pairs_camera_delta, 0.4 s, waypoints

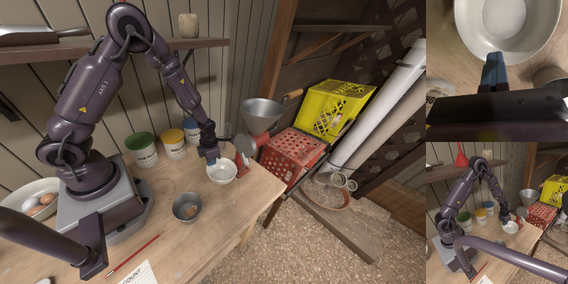R -7 84 601, 9 78 62, 38 55 -74, 0. Camera 537, 0 -77 -63

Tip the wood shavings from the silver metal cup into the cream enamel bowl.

position x=+2 y=+30 z=+25 rotation rx=+0.0 ry=+0.0 rz=-0.1 grip=+1
